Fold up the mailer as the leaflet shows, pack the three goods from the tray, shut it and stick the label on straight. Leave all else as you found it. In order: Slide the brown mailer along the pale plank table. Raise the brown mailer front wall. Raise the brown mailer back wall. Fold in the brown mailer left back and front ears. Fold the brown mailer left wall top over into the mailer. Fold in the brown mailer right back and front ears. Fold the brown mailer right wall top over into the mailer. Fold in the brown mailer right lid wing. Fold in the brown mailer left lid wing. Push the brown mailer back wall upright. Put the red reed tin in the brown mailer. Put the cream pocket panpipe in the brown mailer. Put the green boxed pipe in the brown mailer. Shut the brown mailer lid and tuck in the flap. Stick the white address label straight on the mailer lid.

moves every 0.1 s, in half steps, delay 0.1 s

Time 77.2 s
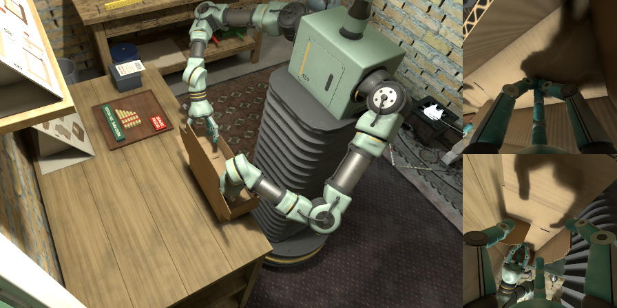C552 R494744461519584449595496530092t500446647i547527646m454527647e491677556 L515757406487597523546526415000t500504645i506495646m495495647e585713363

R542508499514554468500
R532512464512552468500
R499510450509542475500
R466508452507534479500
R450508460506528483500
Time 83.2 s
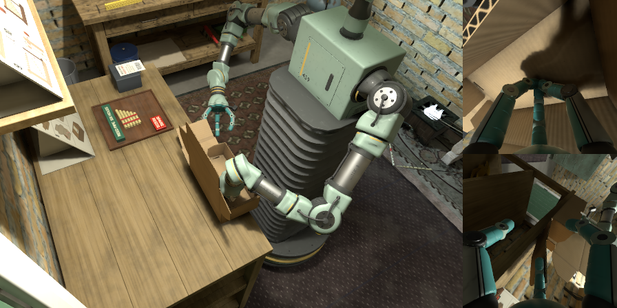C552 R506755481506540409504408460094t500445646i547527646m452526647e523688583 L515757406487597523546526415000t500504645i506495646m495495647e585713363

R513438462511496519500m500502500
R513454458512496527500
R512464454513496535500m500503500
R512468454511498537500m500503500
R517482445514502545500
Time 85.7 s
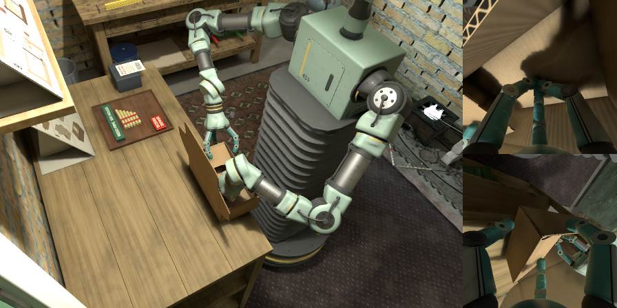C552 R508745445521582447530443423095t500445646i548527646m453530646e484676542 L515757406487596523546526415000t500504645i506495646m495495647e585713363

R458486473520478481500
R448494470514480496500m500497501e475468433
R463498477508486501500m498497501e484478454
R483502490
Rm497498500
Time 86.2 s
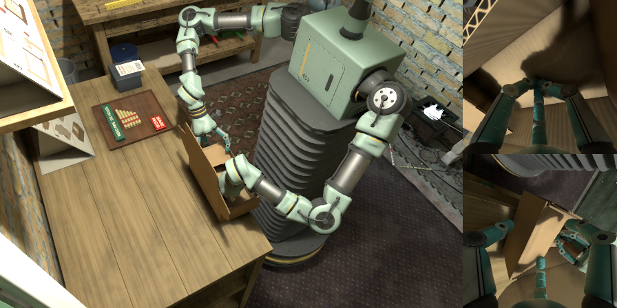C552 R501742441535585460535448422092t500445646i548527646m456527647e478668530 L515757406487596523546526415000t500504645i506495646m495495647e585713363

Rm496499500
hold
R500506500500500502500t500504500i496498500m502497500
R498516500506500515500t500505500i495498500m503497499
R494528503510498529500t500505500i495498500m504497499
R493528505521498534500t500505500i495497500m503496500
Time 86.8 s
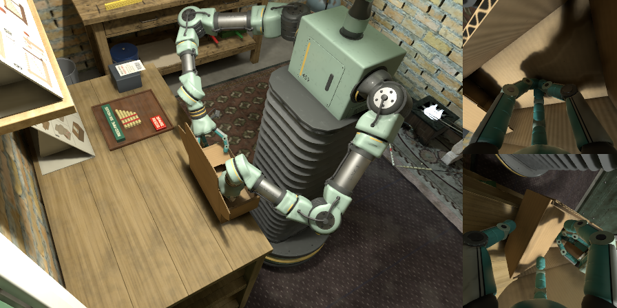C552 R500743441532587462537451421087t500449646i544526646m456528646e478668529 L515757406487596523546526415000t500504645i506495646m495495647e585713364

R491520507528498533500t500505500i496497500m503495500
R489512507534500528500t500505500i496497500m503494500
R489512507536500528500t500505500i496497500m503495500
R496526499538500525500t500505500m503496500
R506542485535500524500t500505500m503496500
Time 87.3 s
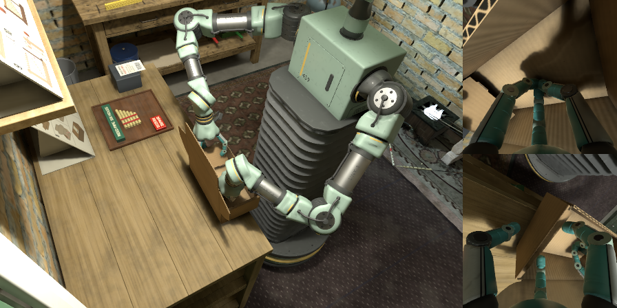C552 R498747443511598481547478414077t500456646i541525646m460525646e475663517 L515757406487596523546527415000t500503645i506495646m495495647e585713364

R508546485531500518500t500505500i496497500m504496500
R503538494524500513500t500504500i496497500
Rt500505500i496497500m504497500
Rt500504500i496497500m504497500
Rt500504500i496497500m504497500
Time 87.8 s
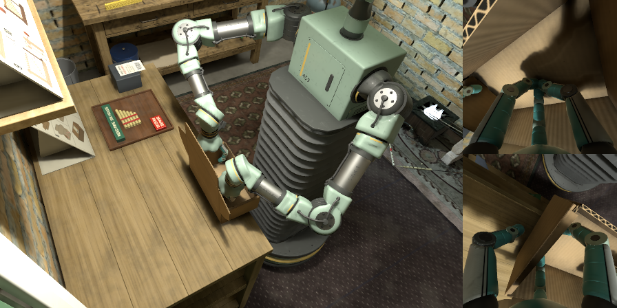C552 R498754441500600499548499412065t500464646i536522646m464522646e476663499 L515757406487596523546527415000t500503645i506495646m495495647e585713364

R500504502t500504500i496497500m504497500
Rt500504500i496497500m504497500
Rt500504500i496497500m504497500
Rt500504500i496497500m504497500
Rt500504500i496496500m504497500
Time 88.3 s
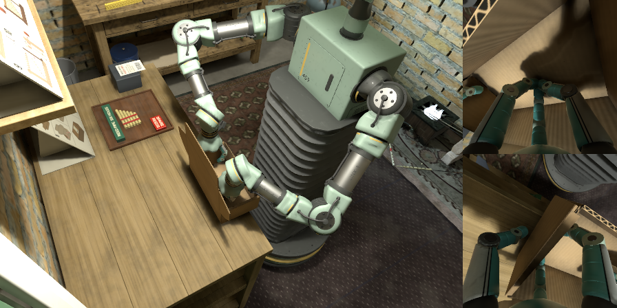C552 R498754441500600500548500412055t500470646i532520647m468520647e476663499 L515757406487596523546527415000t500503645i506495646m495495647e585713364

Rt500504500i496496500m504497500
Rt500504501i496496500m504496500
Rt500504500i495496499m504496499
Rt500505500i495496499m505496499
Rt500506500i495496500
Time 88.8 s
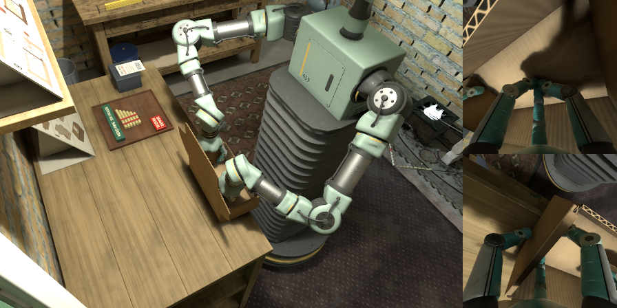C552 R498754441500600499548499412047t500476647i530519647m470519647e476663499 L515757406487596523546527415000t500503645i506495646m495495647e585713364

Rt500502500
Rt500499500i495495500m504496500
Ri494494499
Ri493494498m504495499
Rm505495499
Ri493494498m505495499
Ri494494499m505495499
Rm505495499
Ri494494499m506495499
hold
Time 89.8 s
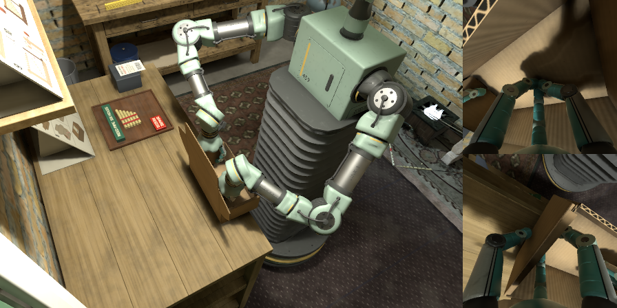C552 R498754441500600499548499412041t500476647i525517648m474517648e476663499 L515757406487596523546527415000t500503645i506495646m495495647e585713364

Ri493493498m506495499
Rm506494499
hold
Rm506494499
Ri494493498m506493498
Rm507493498
Ri498495498
hold
Rm507493498
R499504506i499496499
hold
Rm506492498
Rm507492498
hold
Rm507491498
Rm507491498
Rm508491498
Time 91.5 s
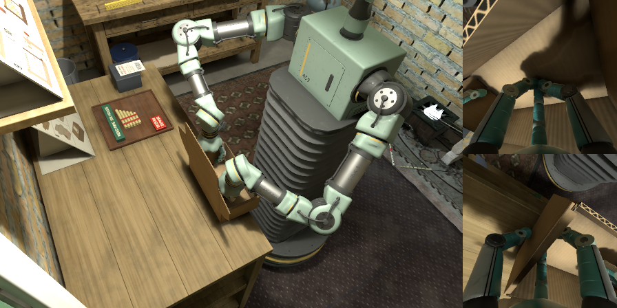C552 R498754441500600499548499412036t500475647i523516647m480516649e476663499 L515757406487596523546527415000t500503645i506495646m495495647e585713364

hold
Rm509490497
hold
Rm509489497
Rm509489497
Rt500502499m509489497
Rm510489497
Rm510488496
Rm511488496
Rm511487496
hold
Rm512487496
Rt500506498i494495498m512486493
Rt500515494i482488492m524479484
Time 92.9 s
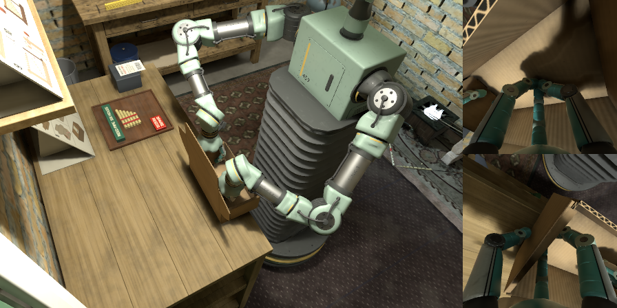C552 R498754441500600499548499412033t500475647i523515647m486515651e476662499 L515757406487596523546527415000t500503645i506495646m495495647e585713364

Rt500524488i472482483m533474473
Rt500526486i472480480m533472470
Rt500525487i480484485m524476476
Ri483490488m522482479
Ri483493490m521485481
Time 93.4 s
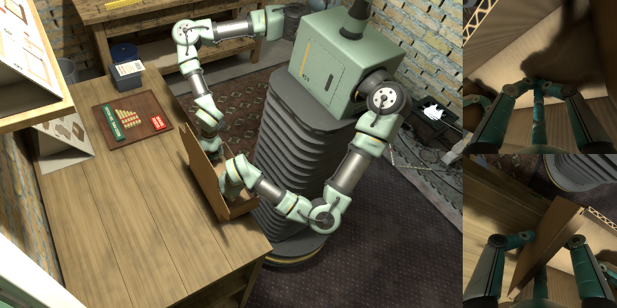C552 R497755442500600499548500412004t500483644i510503640m500502643e476663499 L515757406487596523546526415000t500504645i506495646m495495647e585713363

hold
hold
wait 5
Rt500514493i488495493m516489487
Rt500504498i496498498m505497497
Rt500499500i501500500m499500500
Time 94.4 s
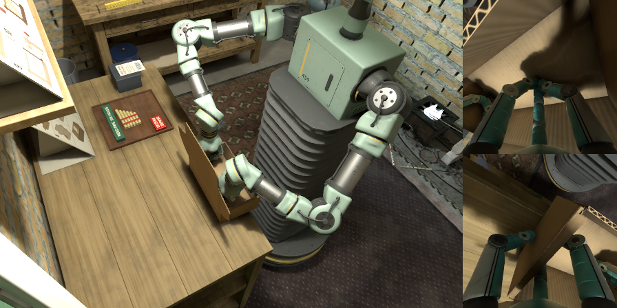C552 R497755442500600500548500412004t500483645i510503641m500503643e476663499 L515757406487596523546526415000t500503645i506495646m495495647e585713363

Rt500498500i502501500m498501500
Rt500498500i502502500m497502500
Rt500497500i503503501m496502500
Rt500493500i506505503m485508501
Rt500492501i507506504m483508502
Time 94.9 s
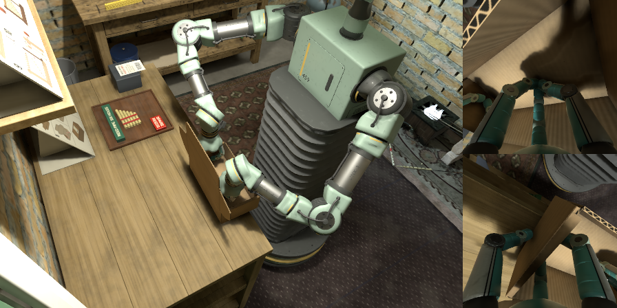C552 R498754442500600500548500412013t500478645i513506642m495505644e476663499 L515757406487596523546526415000t500503645i506495646m495495647e585713364

Rt500496501i507505504
Rt500501501i505504503m492503502
hold
Rm498501501
R500502502
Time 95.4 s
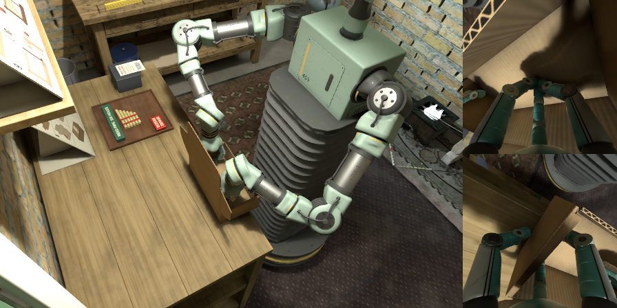C552 R498754442500600500548500412034t500474646i522512647m479513647e476663499 L515757406487596523546527415000t500503645i506495646m495495647e585713364

R501500504
R499494504m499500500
R499470506
R497444506
R497418506
R495410511
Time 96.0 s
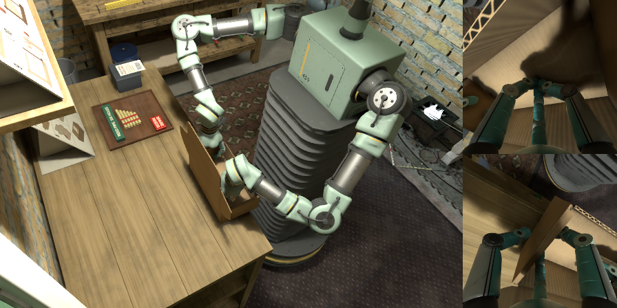C552 R497748443500600499548499412035t500474646i522512647m478513647e475659500 L515757406487596523546527415000t500503645i506495646m495495647e585713364

R490422519
R487448526
R489482522
R496508513
R499522504
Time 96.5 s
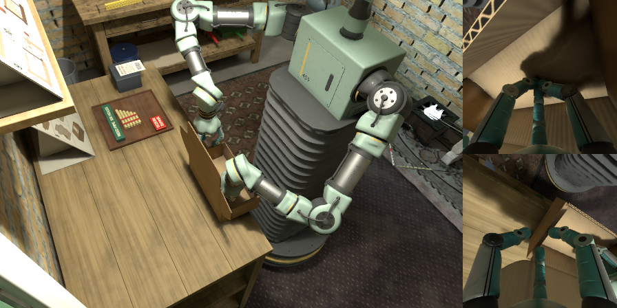C552 R495735446500600499548499412035t500474646i522512647m478513647e474648506 L515757406487596523546526415000t500503645i506495646m495495647e585713364

R500524500
R500520498
R500518500
R500518502i500502501
hold
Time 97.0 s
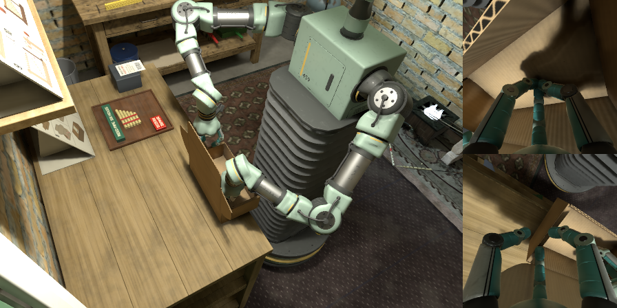C552 R495738446500600499548499412034t500474646i522511646m478512646e474650507 L515757406487596523546526415000t500503645i506495646m495495647e585713364

Rm499502501
hold
Ri500503501
hold
Ri500503502m498502502
Ri501503502
R502504502t500505500i497500501m502499501
R502484502i497499501m503498501
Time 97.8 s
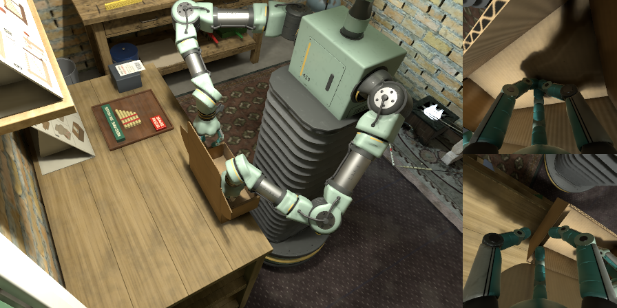C552 R495738446501600499548499412035t500474646i523512646m479512646e474650507 L515757406487596523546526415000t500503645i506495646m495495647e585713364

R494472513489506493500t500505500i496499500m504498500
R482466531469514482500t500505500i495498500m505497500
R469472553450524470500t500505500i495498500m505497500
R462476563441528463500t500505500i496497500m504497500
R458480562442532461500t500505500i496497500m505497500
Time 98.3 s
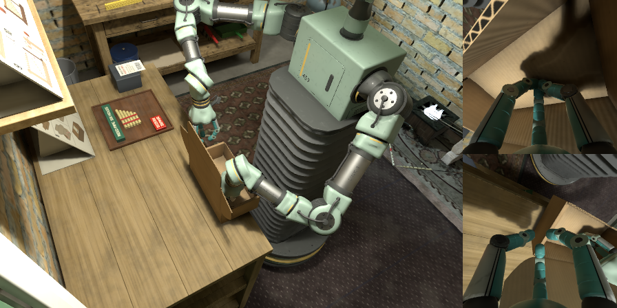C552 R492732451512597480539477411020t500483646i517510647m484509647e475650523 L515757406487596523546527415000t500503645i506495646m495495647e585713364

R457480554450536460500t500505500i496497500m505497500
R458482546458540457500t500505500i495497500m505497500
R459482544462540457500t500505500i495497500m505497500
R459484544462542455500t500505500i495497500m505497500
R459484544462542455500t500505500i495497500m505497500
